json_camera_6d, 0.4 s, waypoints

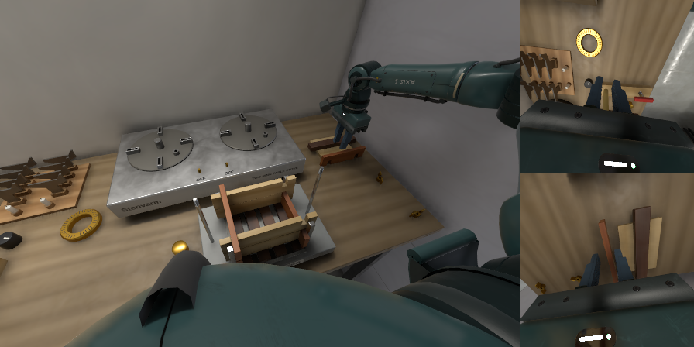R 261 -103 659, 0 67 74, -31 -70 64, 27. L -504 43 337, 0 67 74, 20 73 -66, 18. Base. Head -18 48. Camera 1316, 0 -67 -74
{"right": {"position": [0.261, -0.103, 0.659], "rotation": [-0.951, 0.230, -0.208, -0.310, -0.704, 0.639], "gripper": 0.027}, "left": {"position": [-0.504, 0.043, 0.337], "rotation": [0.981, -0.146, 0.130, 0.196, 0.726, -0.660], "gripper": 0.018}, "base": [0.000, 0.000, 0.000], "head": [-0.314, 0.837]}

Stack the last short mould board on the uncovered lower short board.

{"right": {"position": [0.262, -0.097, 0.666], "rotation": [-0.951, 0.229, -0.206, -0.308, -0.707, 0.637], "gripper": 0.027}, "left": {"position": [-0.539, 0.047, 0.333], "rotation": [0.954, -0.222, 0.200, 0.298, 0.706, -0.643], "gripper": 0.018}, "base": [0.000, 0.000, 0.000], "head": [-0.314, 0.837]}
